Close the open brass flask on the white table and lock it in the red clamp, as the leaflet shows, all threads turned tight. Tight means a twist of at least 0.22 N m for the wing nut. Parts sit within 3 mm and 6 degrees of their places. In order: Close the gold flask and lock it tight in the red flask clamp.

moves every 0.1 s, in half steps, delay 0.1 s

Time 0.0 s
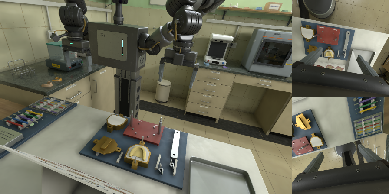C528 R427563423500600500407500536110e395466478 L535558388500600500593500464110e568477441

hold
B499500496
B495500486
B490500472
R498498503 L496498502 B485501458
R496498507 B481501446
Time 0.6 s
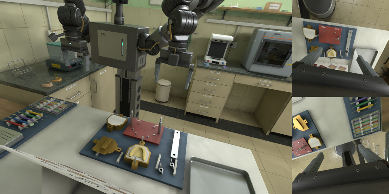C528 R423564427500600500409500541110e394466482 L528558387500600500591500459110e565477439

L493496503 B478501436
R496500502 B476502429
B474502423
B473502422
B473502424
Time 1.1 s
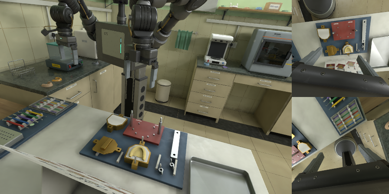C528 R403564452500600500421500562110e389466510 L496558386500600500578500438110e545477428

B473502425
B475502431
B479501440
B483501451
B487501464
